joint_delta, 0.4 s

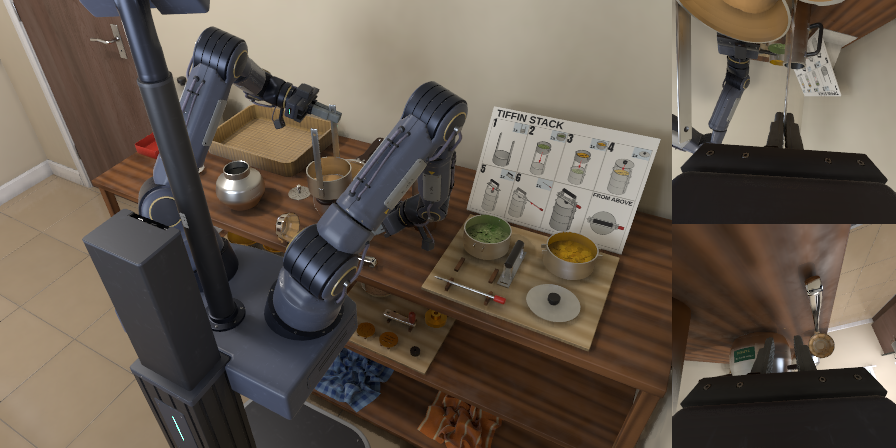R joints 9 45 -9 112 58 39 39, 436 -122 86, 11 71 -70, -97 24 8, 28. L joints -37 47 -61 96 91 92 51, 527 45 332, 18 -93 -31, 98 19 0, 3. Torso joints 586. Base. Camera -536 -653 1012, 64 44 -63, 52 -85 -7

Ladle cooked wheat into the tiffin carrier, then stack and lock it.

R470468397416439529672501 L426537548494525466512498 B500500500
